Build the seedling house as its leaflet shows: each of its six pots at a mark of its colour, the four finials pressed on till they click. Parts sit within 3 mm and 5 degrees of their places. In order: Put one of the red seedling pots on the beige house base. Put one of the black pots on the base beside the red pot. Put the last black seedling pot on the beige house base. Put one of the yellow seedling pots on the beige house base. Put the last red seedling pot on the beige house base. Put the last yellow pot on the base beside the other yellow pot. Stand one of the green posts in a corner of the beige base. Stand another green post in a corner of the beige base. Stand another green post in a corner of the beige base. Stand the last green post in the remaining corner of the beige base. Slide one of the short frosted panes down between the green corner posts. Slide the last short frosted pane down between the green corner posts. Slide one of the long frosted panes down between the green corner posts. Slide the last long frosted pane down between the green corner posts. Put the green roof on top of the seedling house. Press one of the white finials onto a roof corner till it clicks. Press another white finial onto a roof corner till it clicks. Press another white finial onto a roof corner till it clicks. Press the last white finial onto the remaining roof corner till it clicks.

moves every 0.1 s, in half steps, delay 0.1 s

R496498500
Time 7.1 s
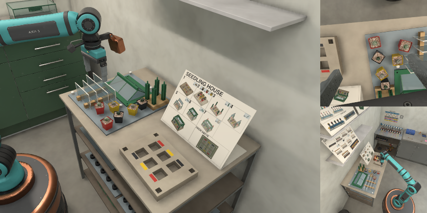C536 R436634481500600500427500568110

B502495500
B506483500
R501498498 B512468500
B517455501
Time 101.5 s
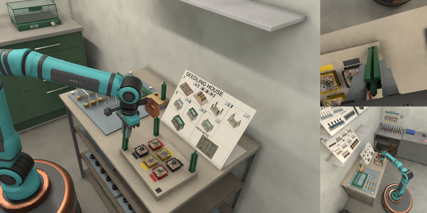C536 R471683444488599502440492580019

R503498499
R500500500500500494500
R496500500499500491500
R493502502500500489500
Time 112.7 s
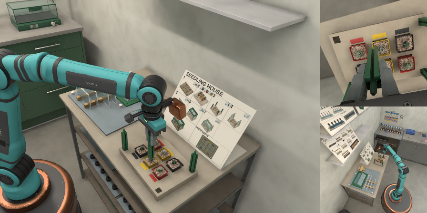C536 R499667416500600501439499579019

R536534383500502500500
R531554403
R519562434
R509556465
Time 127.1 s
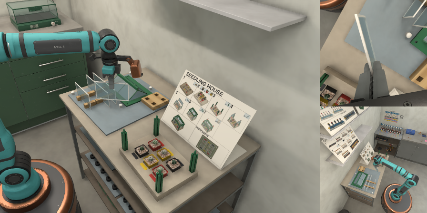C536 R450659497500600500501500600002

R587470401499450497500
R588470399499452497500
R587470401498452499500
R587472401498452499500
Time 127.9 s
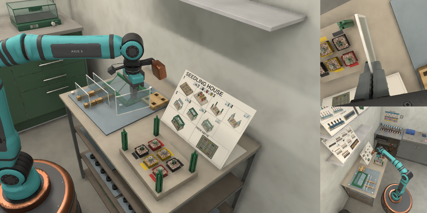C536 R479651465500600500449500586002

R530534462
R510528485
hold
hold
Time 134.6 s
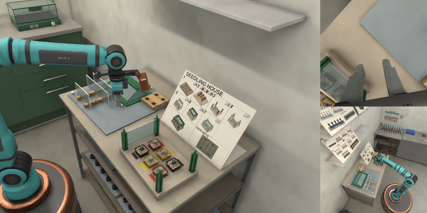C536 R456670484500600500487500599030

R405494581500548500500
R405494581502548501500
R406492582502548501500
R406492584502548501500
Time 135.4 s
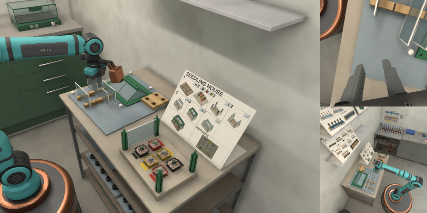C536 R426669511500600499540500592030

R406494582500548500500
R406494582502548501500
R406494582502544501500
R410494579502538501500
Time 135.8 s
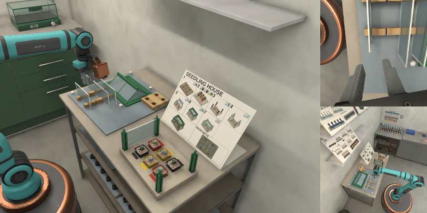C536 R411668524501600499563500577030

R425494568501528503500
R442496551501518503500
R465496529
hold
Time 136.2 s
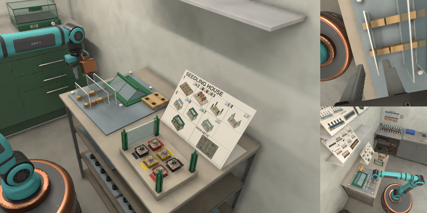C536 R399668535500600499575500566030

hold
hold
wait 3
R501498498
hold
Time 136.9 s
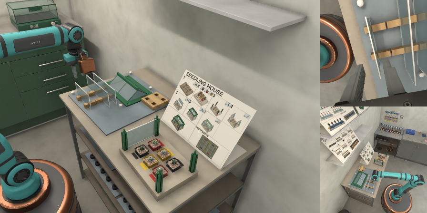C536 R398667536500600500575500566030

hold
R501516498
R500534500
R500560500
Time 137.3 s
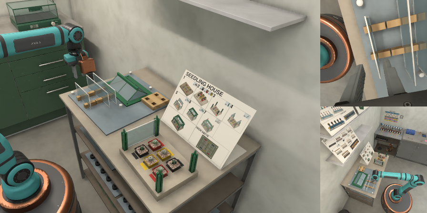C536 R398669536500600500575500566030

R500576500
R500576500
R500566500
R500550500
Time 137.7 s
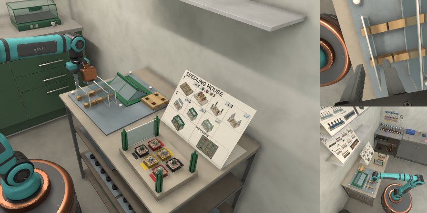C536 R399680536499600499575501566030

R499538497
R499532497
R499530497
R498530499
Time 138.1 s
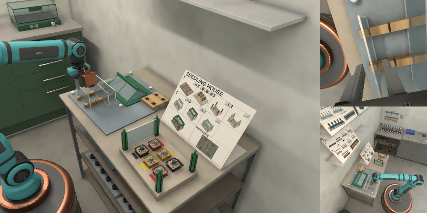C536 R399687536500600500575501566030

R500528500
R498526499
R499524497
R499518497
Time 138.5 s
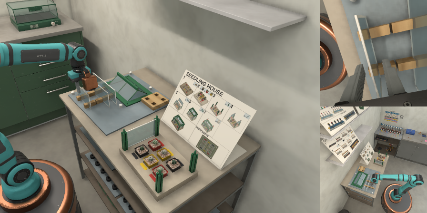C536 R399692536500600500575501566030

hold
hold
hold
hold
R498498499500500500470
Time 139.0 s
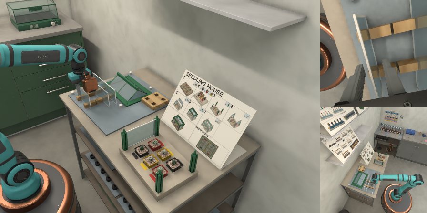C536 R399694536500600500575500566030

hold
hold
hold
hold
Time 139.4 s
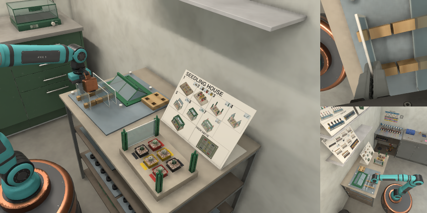C536 R399694536500600500575500566002

hold
R498478499
R501456496
R513426483500498500500
R530412467501494498500
R555414442500488500500
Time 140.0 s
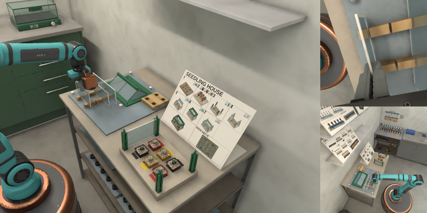C536 R399689536500600500575501566002

R574430419500480500500
R590446404500474500500
R596458395501468498500
R599464392499466497500
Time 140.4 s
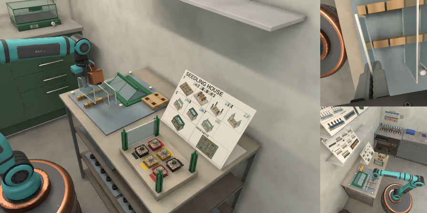C536 R410677525499600500569500573002

R599468392499464497500
R599468392499464497500
R599470392498464499500
R599468392498464499500
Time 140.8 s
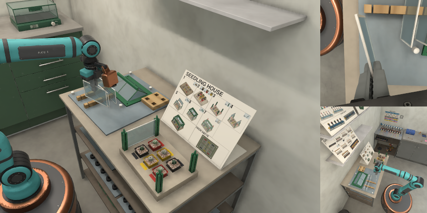C536 R425671508499600501553500585002

R601470393498464499500
R599468392499464497500
R600468391499466497500
R600468391499466497500
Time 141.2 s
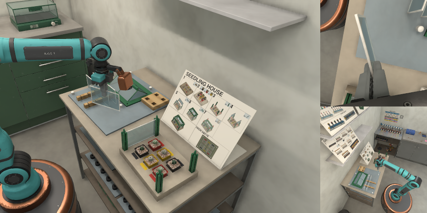C536 R442666491499600501535499594002

R599468392498464499500
R599470392498464499500
R599470392498464499500
R599468392498464499500
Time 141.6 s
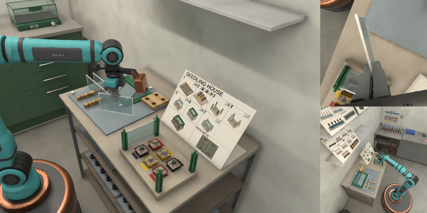C536 R458662474500600501516499599002

R599468392498464499500
R598468394498464499500
R598468394498464499500
R598468394499464497500
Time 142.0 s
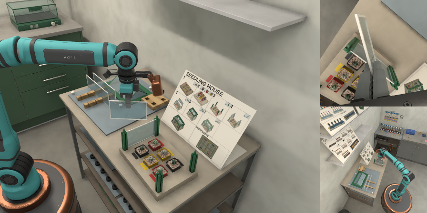C536 R474657457499600500496500600002

R598468394499464497500
R596468395500466500500
R596468395500466500500
R598468396500466500500
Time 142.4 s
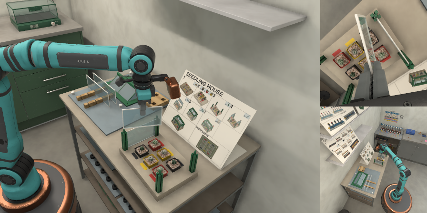C536 R490652440500600500476500597002

R597470394498464499500
R597470394498464499500
R597476394498464499500
R596490395500468500500
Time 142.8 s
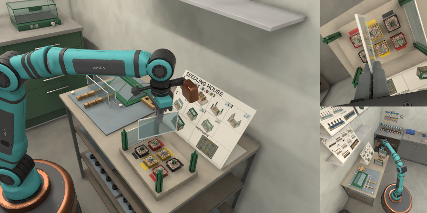C536 R507647423500600500457500590002

R591510402500472500500
R570534424500480500500
R545552449498486499500
R521554474
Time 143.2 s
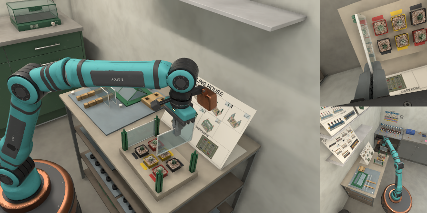C536 R522648407499600501443499582002

R506544490
R500528496
R498512499
hold
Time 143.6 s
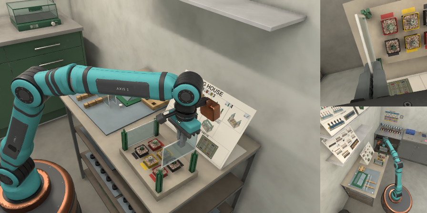C536 R525656404500600500440500580002

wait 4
R496494500
hold
hold
R496498500
